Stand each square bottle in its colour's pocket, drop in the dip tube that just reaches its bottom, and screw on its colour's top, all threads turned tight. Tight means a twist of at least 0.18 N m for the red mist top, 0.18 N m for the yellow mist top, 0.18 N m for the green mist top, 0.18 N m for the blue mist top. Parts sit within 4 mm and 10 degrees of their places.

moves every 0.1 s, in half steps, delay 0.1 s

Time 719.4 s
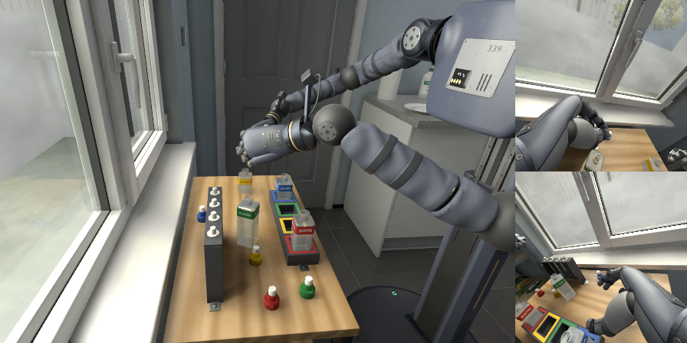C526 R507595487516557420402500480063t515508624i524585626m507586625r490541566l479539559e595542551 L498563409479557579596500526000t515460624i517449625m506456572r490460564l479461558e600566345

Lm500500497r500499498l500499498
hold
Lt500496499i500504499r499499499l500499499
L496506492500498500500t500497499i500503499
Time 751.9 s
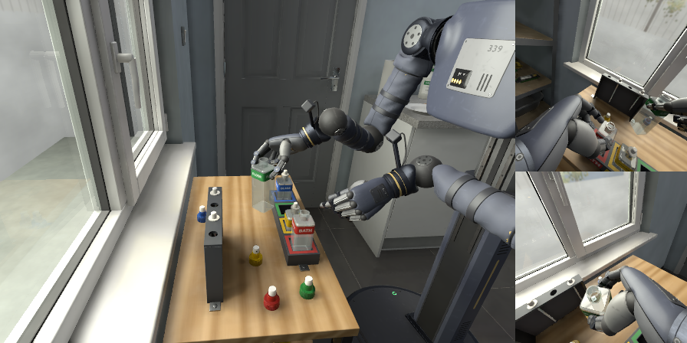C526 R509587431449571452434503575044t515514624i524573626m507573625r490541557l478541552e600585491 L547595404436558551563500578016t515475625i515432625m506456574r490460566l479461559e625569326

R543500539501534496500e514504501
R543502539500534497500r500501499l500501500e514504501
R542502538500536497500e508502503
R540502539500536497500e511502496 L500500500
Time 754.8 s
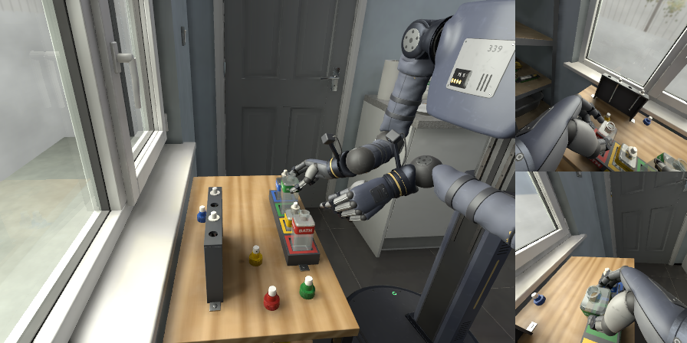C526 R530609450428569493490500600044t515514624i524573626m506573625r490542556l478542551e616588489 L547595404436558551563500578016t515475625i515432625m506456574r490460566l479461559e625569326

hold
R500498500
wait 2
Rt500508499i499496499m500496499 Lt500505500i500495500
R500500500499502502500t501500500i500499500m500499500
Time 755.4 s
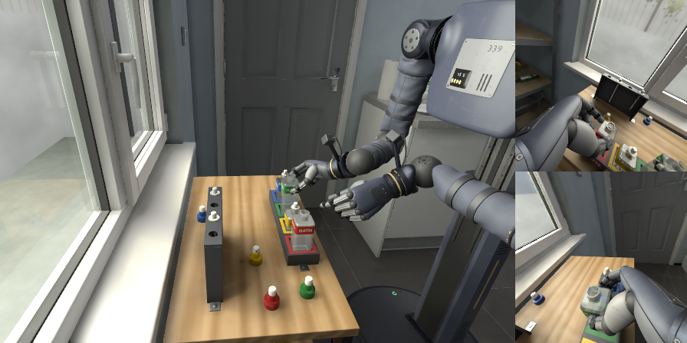C526 R530609450428569493490500600045t515514624i524573626m506573625r490542556l478542551e616588489 L547595404436557551563500578018t515476625i515431625m506456574r490460566l479461559e625569326

Rt500499500i500502500m500502500
Rt500498500i500503500m500503500
Rt500497500i500504500m500504500
R503496500t500493500i500510500m500509500r500499502l500499501 L497498500
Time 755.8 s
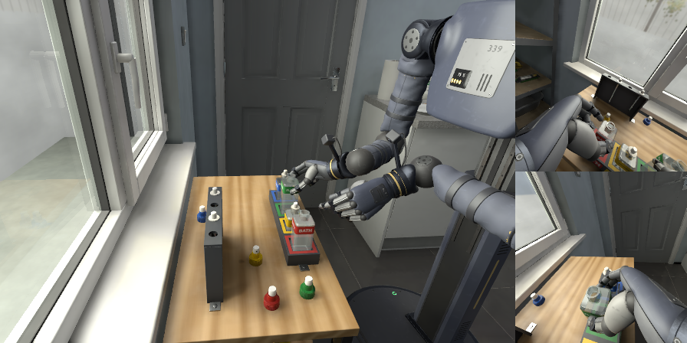C526 R530609450428569493491500600051t515511624i524577626m506577625r490542556l478542551e616588489 L547595404436558551563500578023t515480625i515427625m506456574r490460566l479461559e625569326

R514476501t500495500m500509500r500497503l501498505e501500508 L475498503
R528456504500496500500t500499500i500506500r500499506l500499503e506498515 L449496503498502499500
R533452510502488501500r500499504l501498503e517496534 L425494505497504498500
R532458515500480503500l501498503e519492553 L411494507497504495500
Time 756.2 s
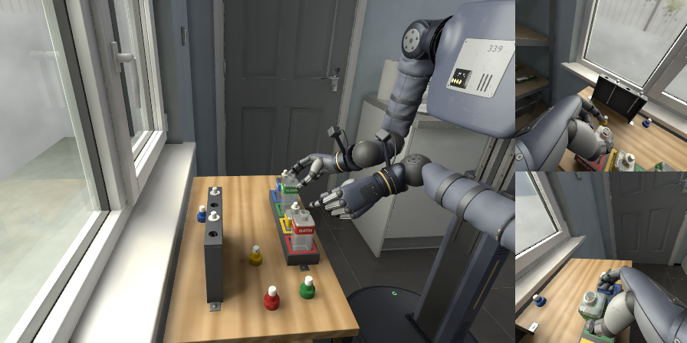C526 R535601451428569491487500599063t514507624i524585626m506585625r490540562l478540555e618587493 L537595405438559552564500577023t515480625i515427625m506456574r490460566l479461559e618568328

R521472519496472505500r500500502 L405494507497504495500
R512486520496468505500r500500502 L405492505495504496500e440480524
R508494519498468506500r500500502l500500502 L405492505495504496500e439476526
R508496516497466508500r500500502 L405492505e441474530
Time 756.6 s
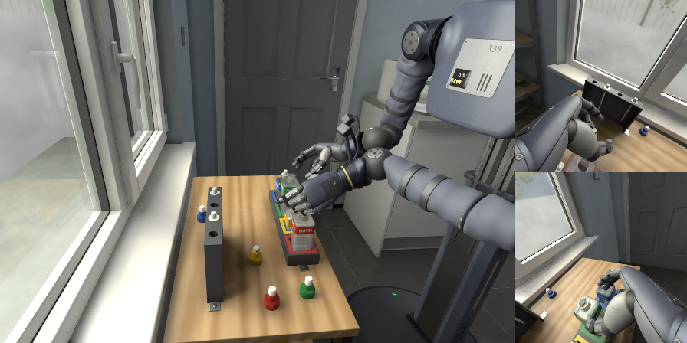C526 R538597454430566473465501594063t514507624i524585626m506586625r490540564l479538558e622583510 L516593407441562552566500575023t515480625i515427625m506456574r490460566l479461559e605563334

R505496516497466508500 L405492505498502496500e443472534
R504496518496468505500r500500501l500501501 L407494506497504495500e445470538
R504498518496468505500 L408494507495504496500e448470541
R504498518497466508500 L412494505495504496500e450470542
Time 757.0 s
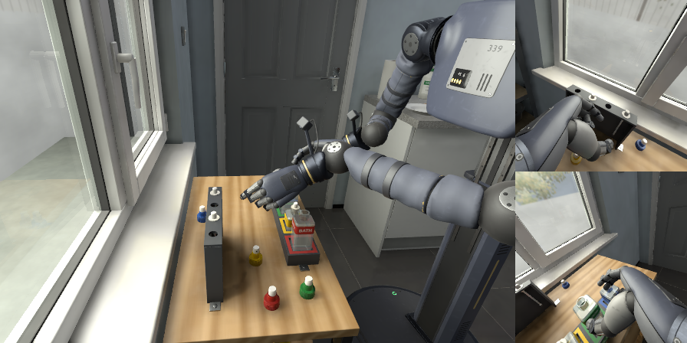C526 R540596457436562454442501582063t514507624i524585626m506586625r490540565l479539559e622573529 L495592408444565552568500573023t515480625i515427625m506456574r490460566l479461559e593557342

R505498516497466508500 L429494503e459474536
R503498515496468505500 L449496503498502499500
R501498511498474503500 L474498500498500499500
R503500510499482502500 L493498499
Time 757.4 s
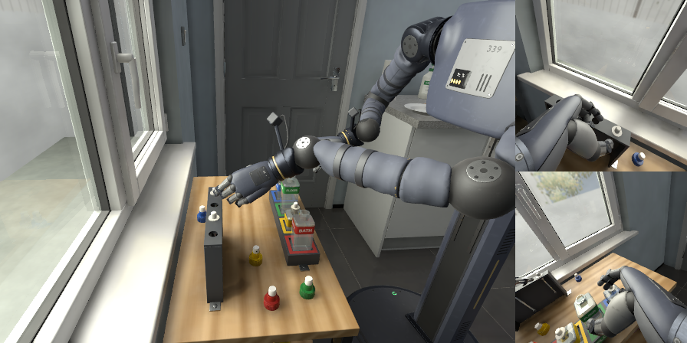C526 R541596460447558438425500566063t514507624i524585626m506586625r490540566l479539560e619559544 L483591409446567552569500572023t515480625i515427625m506456574r490460566l479461559e586552349

R501500506500490503500
hold
hold
hold
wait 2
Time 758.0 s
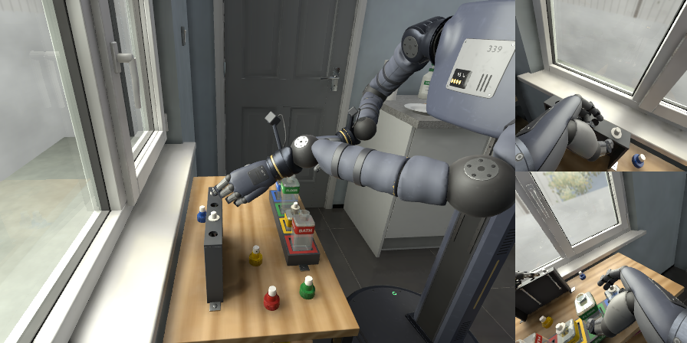C526 R541596460449557436422499562063t514507624i524585626m506586625r490540566l479539560e618556547 L483591409446567551569500573023t515480625i515427625m506456574r490460566l479461559e586552349

L500502500
hold
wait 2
L486506515t500493500i500505500
L473512527
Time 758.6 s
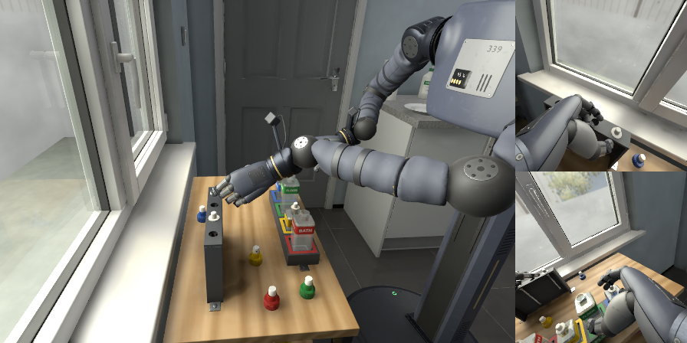C526 R541596460449557436422499562063t514507624i524585626m506586625r490540566l479539560e618556547 L482592409446567551569500573023t515480625i515427625m506456574r490460566l479461559e585552351

L472512529t500494500i500505500
L474512523t500495500i500505500
L485506513t500495500i500505500
Lt500495500i500505500
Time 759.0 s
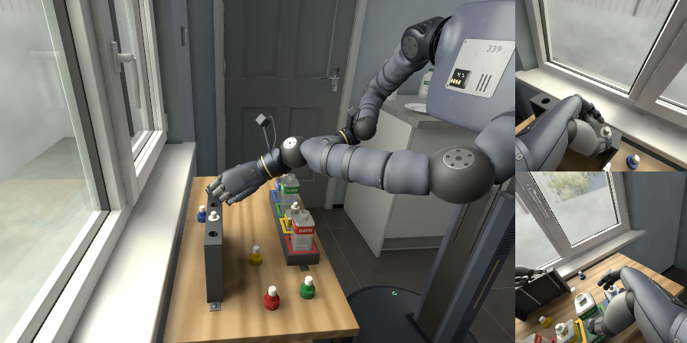C526 R541596460449557436422500562063t514507624i524585626m506586625r490540566l479539560e618556547 L476595415446567551569500572011t515471625i515434625m506456574r490460566l479461559e582552359

Lt500495500i500505500
Lt499495500i500505500
Lt499495500i500505500
Lt500499500i501506500
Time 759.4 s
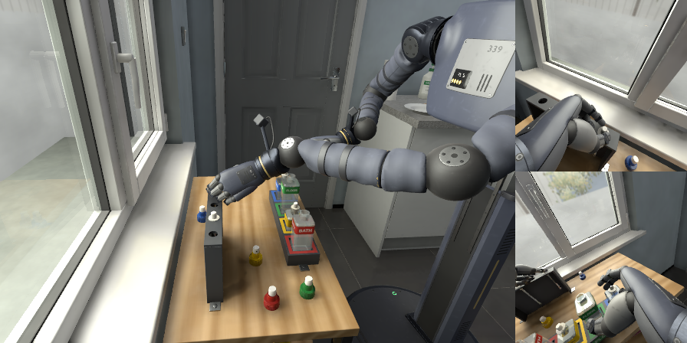C526 R541596460449557436422499562063t514507624i524585626m506586625r490540566l479539560e618556547 L476594415446567551569500572003t515466625i516440626m506456574r490460566l479461559e582552359

Lt500498499i500502499
Lt501493498i501505498m500500499
Lt501488496i501508497m500500497r500500497l500499498
Lt501486495i502511496l501500497
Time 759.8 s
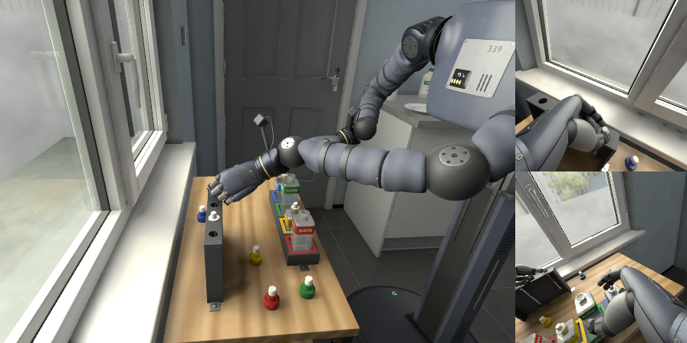C526 R541596460449557436422499562063t514507624i524585626m506586625r490540566l479539560e618556547 L476594415446567551569500573001t515465625i516442625m506456574r490460566l479461559e582552359

Lt501487496m500500497r500500497l501500497
L500496500t501489496m500500497r500500497l501500497
L500474500m500500497r500500497
L501446498m500500497r500500497l500500498e490476480
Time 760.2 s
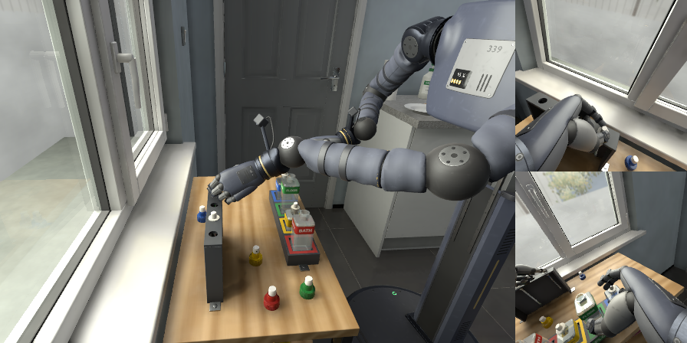C526 R541596460449557436422499562063t514507624i524585626m506586625r490540566l479539560e618556547 L476594415446567551569500573000t515464624i516442625m506456570r490460561l479461555e582551359

L501422498m500500497r500500497l500500498e485466473
L501410498e484464475
L500414500m500500497r500499498l500499498
L500422500
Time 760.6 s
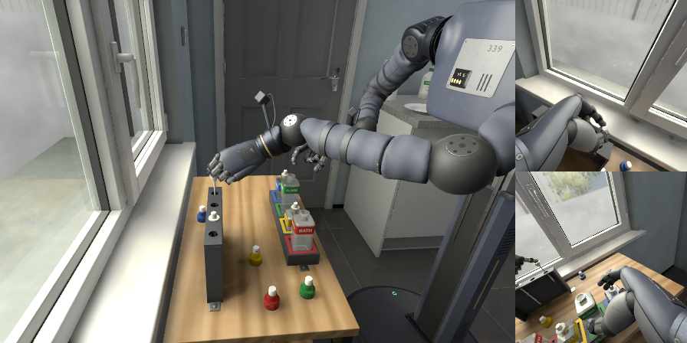C526 R541596460449557436422499562063t514507624i524585626m506586625r490540566l479539560e618556547 L476576415446567551569500573000t515464624i516442625m507456567r491460558l479461553e579544354

L500434500m500500497l500499499
L500444500m500499498r499499499l500499499
L500442500e489470491
L506438499500502500500e488466486
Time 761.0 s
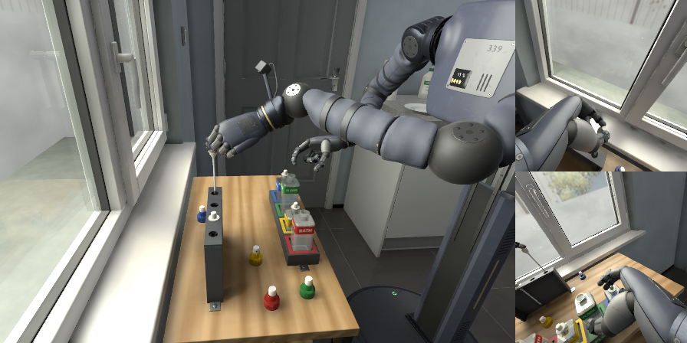C526 R541596460449557436422499562063t514507624i524585626m506586625r490540566l479539560e618556547 L476562415446567551569500573000t515464624i516442625m507455563r490459557l478459551e577538352

L535452494500506500500r500498499l500499500
L568476487500510500500
L589500483500512500500
L598516482500512500500e546526432
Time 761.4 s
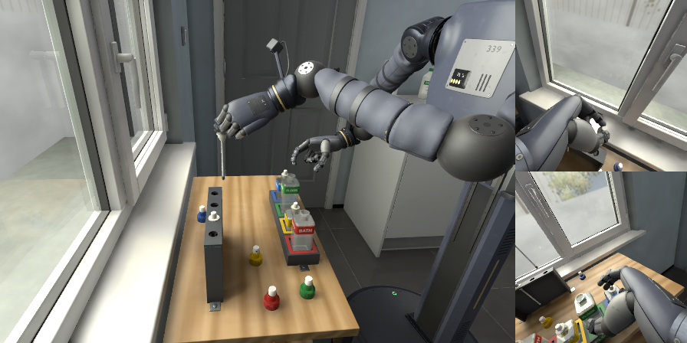C526 R541596460449557436422500562063t514507624i524585626m506586625r490540566l479539560e618556547 L487554413449567554572500569000t515464624i516442625m507455563r490457556l478458551e581539341

L602524483501514498500e550522433
L601526485501514498500e553522435
L602526486500514500500e555522439
L602526486500514500500e560520443
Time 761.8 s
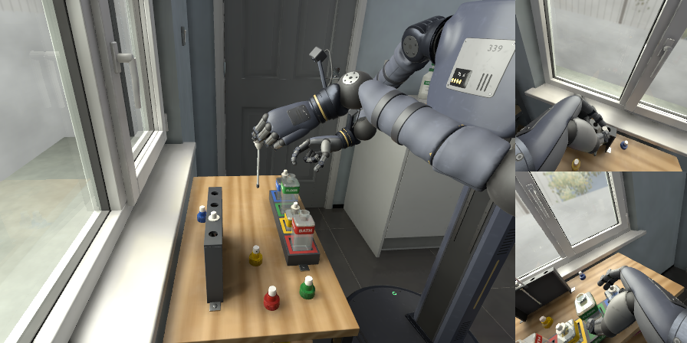C526 R541596460449557436422500562063t514507624i524585626m506586625r490540566l479539560e618556547 L509558410454567559579500562000t515464624i516442625m507455563r490457556l478458551e592543327

L599524484500514500500e563516445
L594526484500514500500e562512450
L570532489501510498500
L541536496501506498500
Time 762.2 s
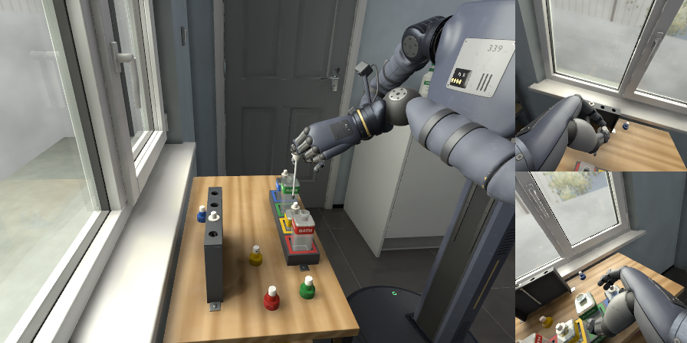C526 R541596460449557436422499562063t514507624i524585626m506586625r490540566l479539560e618556547 L530564406460567563584500554000t515464624i516442625m507455563r490457556l478458551e605547317

L517526501
L504510501500502500500
hold
hold
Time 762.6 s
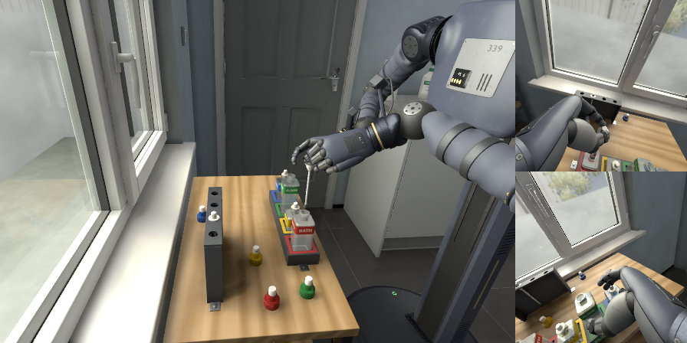C526 R541596460449557436422500562063t514507624i524585626m506586625r490540566l479539560e618556547 L534568406461567564586500552000t515464624i516442625m507455563r490457556l478458551e608548316

L501512496
L499530494
L500550497e516516502
L498566499e518522506
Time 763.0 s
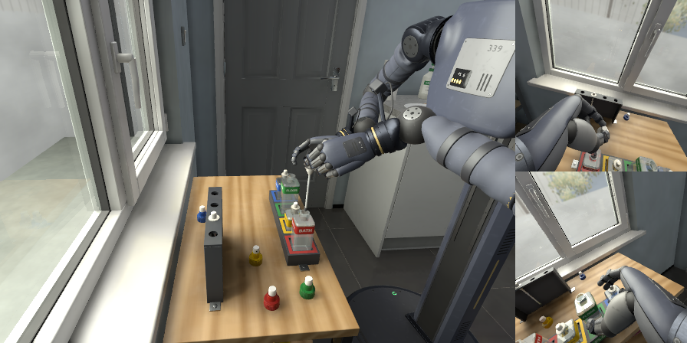C526 R541596460449557436422499562063t514507624i524585626m506586625r490540566l479539560e618556547 L534573405461567564586500552000t515464624i516442625m507455563r490457556l478458551e610550316

L500584500e523532510
L502590501e523536516
L502580501e520532516
L499564502t502489497e516526515
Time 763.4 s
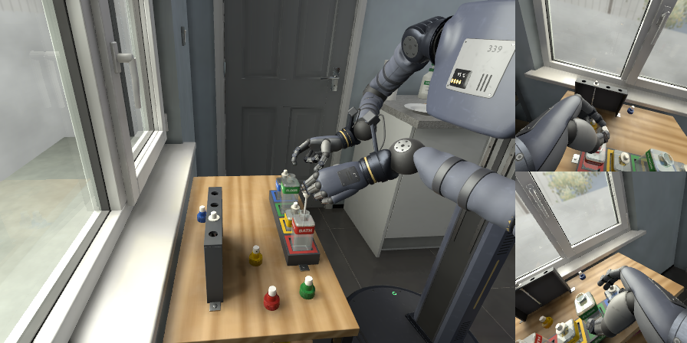C526 R541596460449557436422499562063t514507624i524585626m506586625r490540566l479539560e618556547 L534591405462567564586500552000t515464624i516442625m507455563r490457556l478458551e615557319

L499550502e510520513
L500536500e508514509
L500518500
L500504500
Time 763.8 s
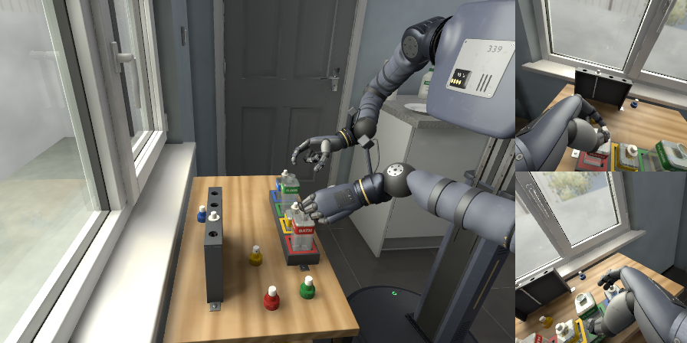C526 R541596460449557436422499562063t514507624i524585626m506586625r490540566l479539560e618556547 L534601406462567564586500552001t515464624i516442625m507455563r490457556l478458551e617561321

hold
hold
Lt501491497i501508497
L500500500499502502500t500497499i500503499
Lt500501500i500499500
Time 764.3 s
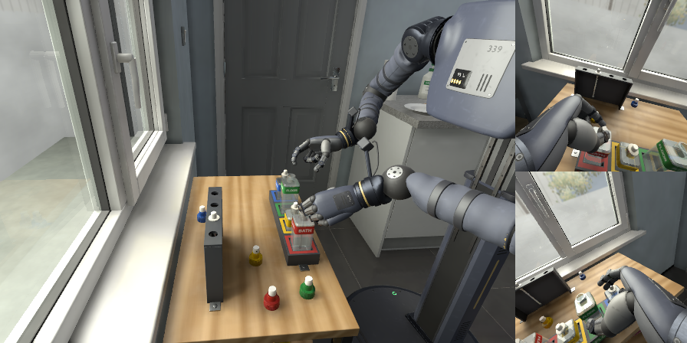C526 R541596460449557436422499562063t514507624i524585626m506586625r490540566l479539560e618556547 L534601406462567564586500552001t515464624i516442625m507455563r490457556l478458551e617561321

Lt500502500i500498500
Lt500503500i500497500
L500496497t500504500i499496500
L503474487500496500500t500512500i499489500m500502503r500502504l500502504
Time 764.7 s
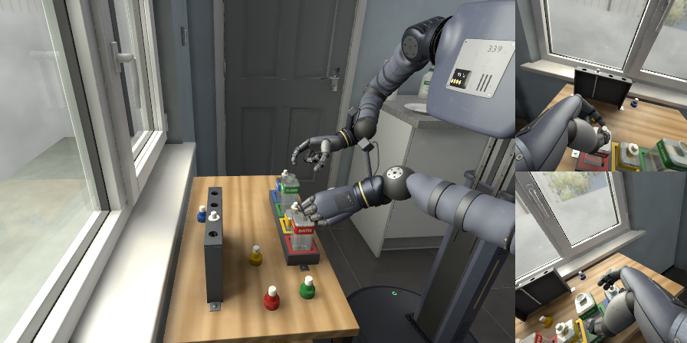C526 R541596460449557436422499562063t514507624i524585626m506586625r490540566l479539560e618556547 L534601406462567564586501551005t515467624i516439625m507455563r490457556l478458551e617561320

L497454475501492498500t500512500i500489500m500501503l500501503
L466460466504486501500i500492500m500501507r500502506l501502505e487482490
L431476459505478504500m500500506l501500503e475492509
L413490462505472504500m500500506r500500504l500500503e470504525
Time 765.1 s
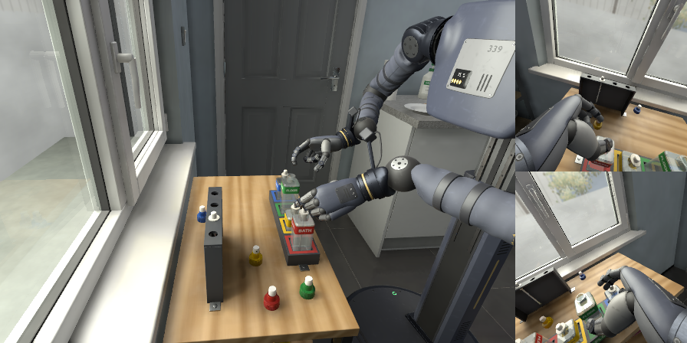C526 R541595460449557436422499562063t514507624i524585626m506586625r490540566l479539560e618556547 L528593399456565562581500558022t515479624i515427625m507457569r490459561l478460556e615558319

L407496463505470504500m500500504r500500502l500500502e466508534
L407498463505472506500r500500502e462508539
L409498464505472506500r500500502l501500501e460508542
L410498463503470505500l501500501e457506548
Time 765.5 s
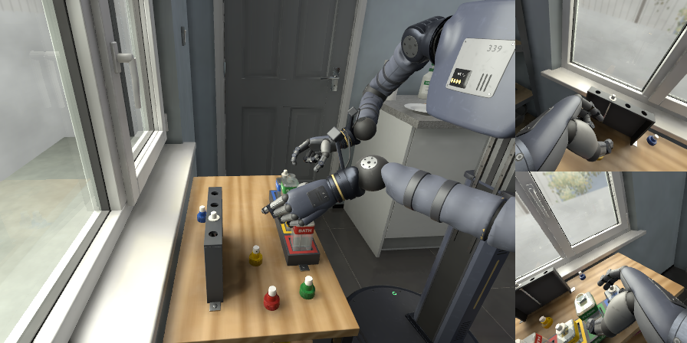C526 R541596460449557436422500562063t514507624i524585626m506586625r490540566l479539560e618556547 L507592391441561553567500574023t515480624i515427625m507457574r490460565l478460558e606559327

L413498465503472505500e458502551
R500500500 L428498472503476505500l500501501e464498543
L448498479503482502500
L473500489
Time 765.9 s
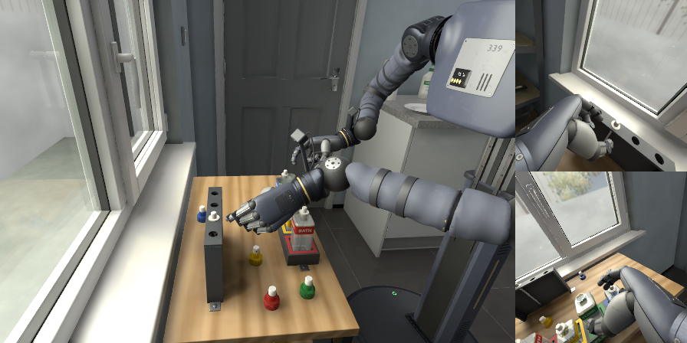C526 R541596460449557436422500562063t514507624i524585626m506586625r490540566l479539560e618556546 L489592384430558542552500586023t515480624i515427625m507457574r490459566l479461559e598559336

L492498497
hold
hold
hold
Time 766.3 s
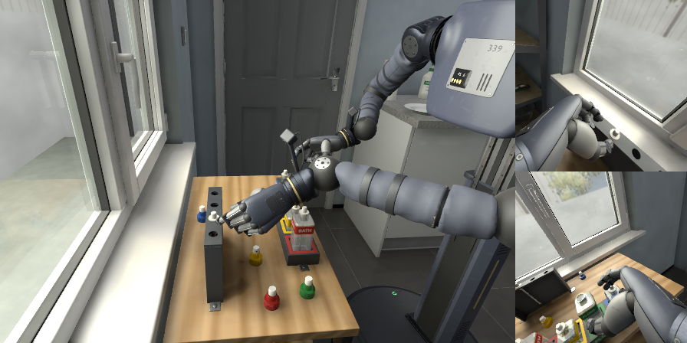C526 R541596460449557436422499562063t514507624i524585626m506586625r490540566l479539560e618556546 L487592383429557541550499587023t515480624i515427625m507457574r490459566l479461560e598559337

hold
L484506510t500495500i500505500
L468512518
L464514520t500495500i500505500
L471514518t500496500i500505500
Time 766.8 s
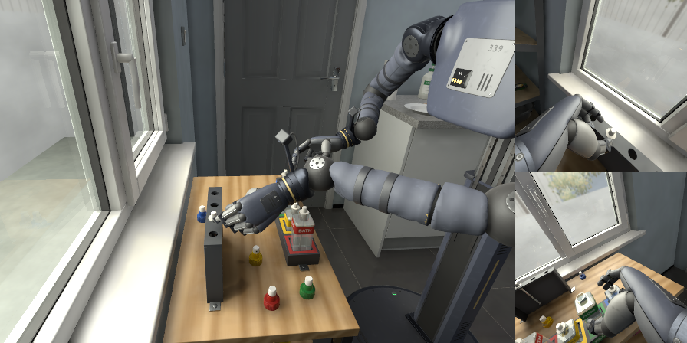C526 R541595460449557436422499562063t514507624i524585626m506586625r490540566l479539560e618556546 L483593385429557541550500587017t515476624i515431625m507457574r490459566l479461560e594559343

L485508509500498500500t500496500i500505500
Lt500496500i500505500
L501500498t500496500i500505500
Lt500496500i501505500
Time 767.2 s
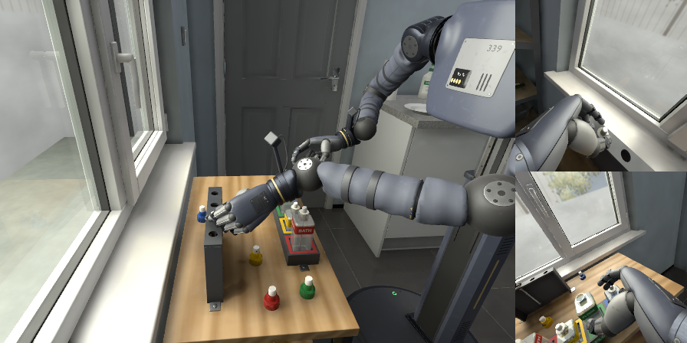C526 R541596460449557436422499562063t514507624i524585626m506586625r490540566l479539560e618556546 L480595387429557541549499587009t515471624i515437626m507457574r490459566l479461560e593559346

Lt500496500i501506500
Lt500496500i501506500
Lt499496500i500506500
Lt500498499i500503499
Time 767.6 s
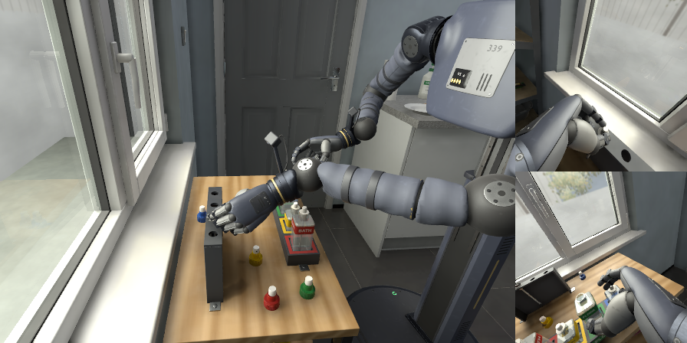C526 R541596460449557436422500562063t514507624i524585626m506586625r490540566l479539560e618556546 L480595387429557541549500587003t515467625i516443626m507457574r490459566l479461560e593559346

Lt501493498i501507497m500500499r500500499l500499499
Lt501489496i502510495m500500497r500500497l501500497
Lt501488496i502510496l501499497
L500494500t501488496i502510496m500500497r500500497
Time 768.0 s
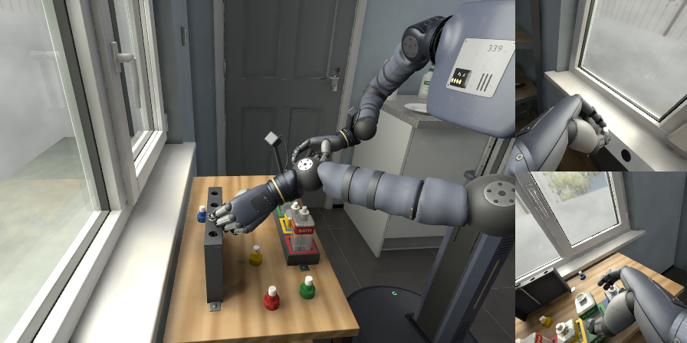C526 R541596460449557436422499562063t514507624i524585626m506586625r490540566l479539560e618556546 L480595387429557541549500587001t515466624i516444625m507456572r490459564l479461558e593559346

L500472500m500500497r500500497l501500498
L501444498t501489497m500500497l500500498e490480480
L500422497i501511496m500500497r500500497l500500498e487472475
L500410500e486468476
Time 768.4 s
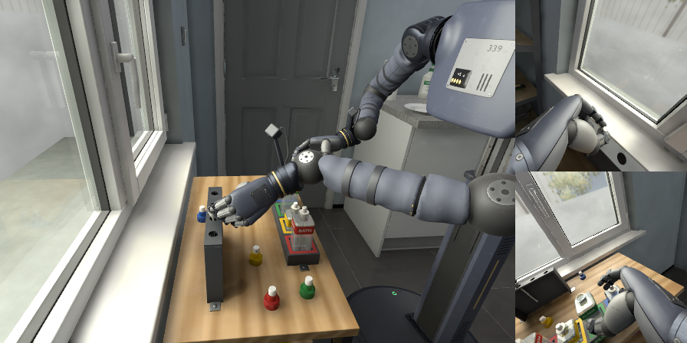C526 R541596460449557436422499562063t514507624i524585626m506586625r490540566l479539560e618556547 L480586387429557540549500587001t515466624i517444625m507456568r490460561l479460555e591555342

L500406500m500500497r500499497l500499498e485468481
L500408500e485468483
L500422500m500500497r500499498l500499498e486472489
L500438500e489476491
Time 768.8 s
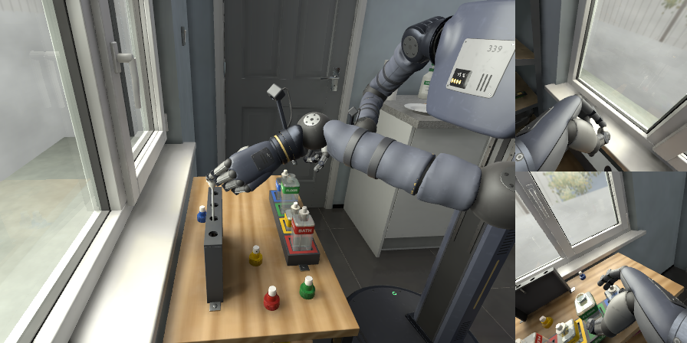C526 R541596460449557436422499562063t514507624i524585626m506586625r490540566l479539560e618556547 L480566387429557541549500587001t515466624i516444625m507456565r490459558l479459553e588548339

L500446500m500499498r499499499l500499499e489478494
L502444501500502500500e489478494
L511440511500506500500e491478493
L522440527499510502500e492478491
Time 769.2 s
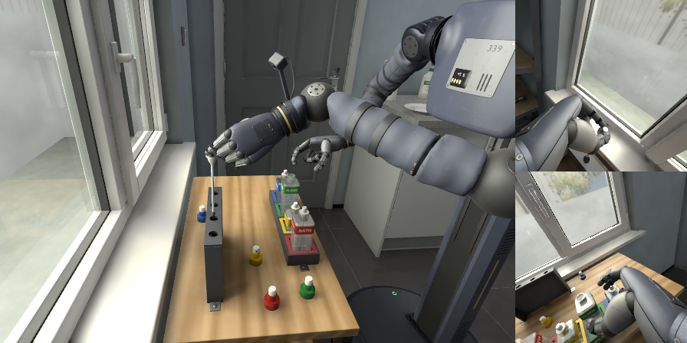C526 R541596460449557436422499562063t514507624i524585626m506586625r490540566l479539560e618556547 L480553387429557541550500586001t515466624i516444625m507455563r490458557l478458551e585543337

L542466550500518500500e500492490
L557496570500526500500e510510490
L562510579500530500500e515518494
L562510579500532500500e512516497
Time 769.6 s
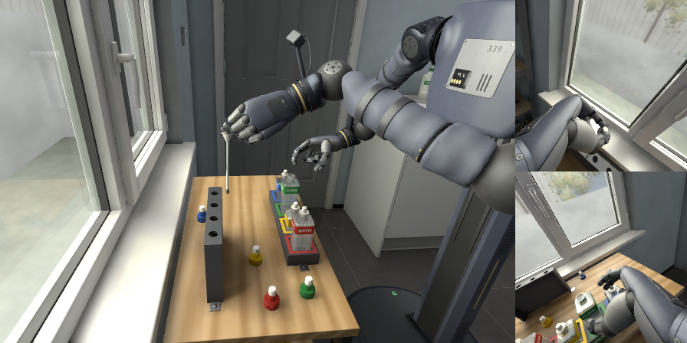C526 R541596460449557436422499562063t514507624i524585626m506586625r490540566l479539560e618556547 L491548400436557552563500578001t515466624i516444625m507455563r490458557l478458551e587544335

L562510579500532500500e510514500
L562512579500530500500e508514503
L564510580500530500500e503512505
L564510580500530500500e501512508
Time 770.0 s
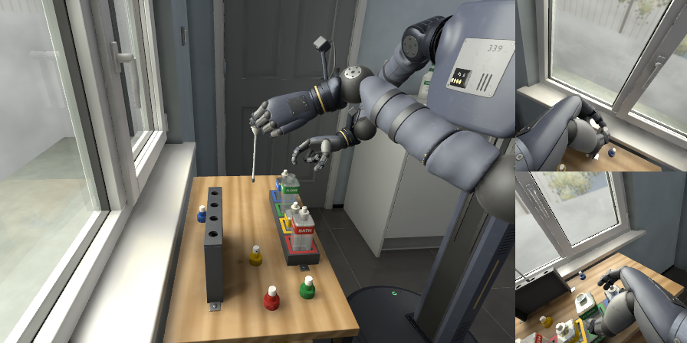C526 R541596460449557436422499562063t514507624i524585626m506586625r490540566l479539560e618556546 L505550418450557565579500561001t515466624i516444625m507455563r490458557l478458551e588547336

L562510579500530500500e500510513
L562510579501530498500e498508516
L562510579501530498500e495508519
L558512576500528500500e494510521
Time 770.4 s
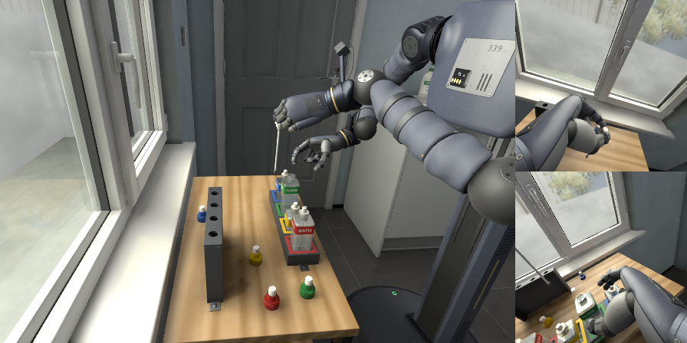C526 R541596460449557436422499562063t514507624i524585626m506586625r490540566l479539560e618556546 L520553437466557575591500541001t515466624i516444625m507455563r490458557l478458551e588549340

L543522556500522500500e500514516
L525532532500514500500e508516509
L512522514e506510502
hold
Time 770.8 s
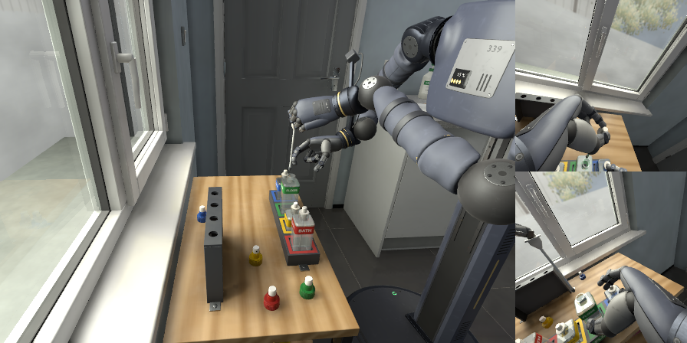C526 R541595460449557436422499562063t514507624i524585626m506586625r490540566l479539560e618556547 L528558447477558578596500528001t515466624i516444625m507455563r490458557l478458551e588552343

hold
hold
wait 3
L498498499
hold
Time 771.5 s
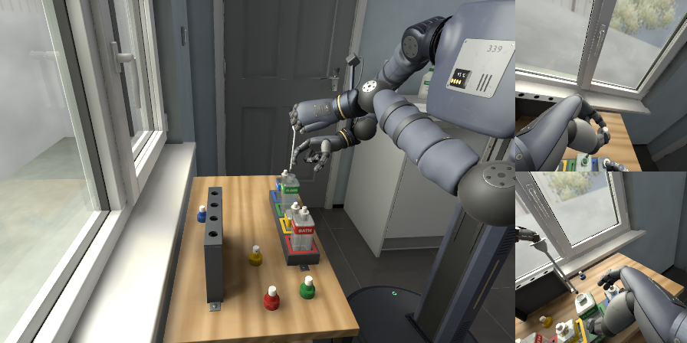C526 R541596460449557436422499562063t514507624i524585626m506586625r490540566l479539560e618556547 L529558448477557579596500528001t515466624i516444625m507455563r490458557l478458551e588552343

hold
hold
L504510501
L509524502
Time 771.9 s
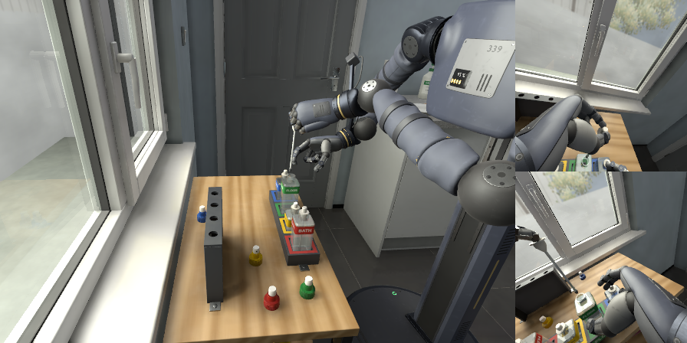C526 R541596460449557436422499562063t514507624i524585626m506586625r490540566l479539560e618556547 L529559448477557579596500528001t515466624i516444625m507455563r490458557l478458551e588552343

L506538502
L502552501
L498570499e526528500
L498584499e530530501
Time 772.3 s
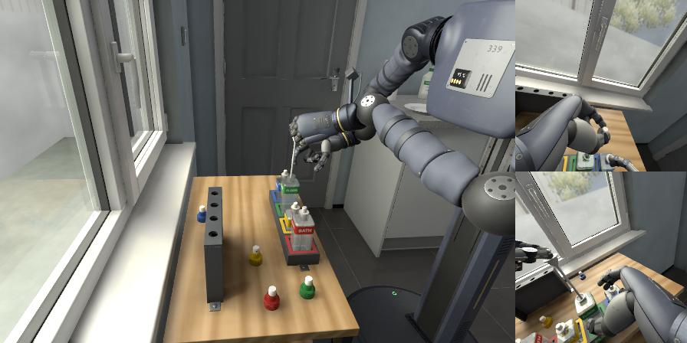C526 R541595460449557436422499562063t514507624i524585626m506586625r490540566l479539560e618556547 L529570448477558579596500528001t515466624i516444625m507455563r490458557l478458551e593558343

L497588498e532534505
L498588499e532534507
L498574499e527528508
L498558499e519522508
